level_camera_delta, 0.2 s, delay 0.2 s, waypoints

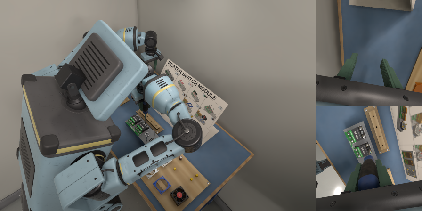R -35 767 639, 1 100 3, 86 -3 52, 29. L -16 848 1014, 1 100 0, -85 0 -52, 51. Base. Camera 973, 3 76 64, 100 -4 0

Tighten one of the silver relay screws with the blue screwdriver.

R498506499498561502471 L500499500 B500501500
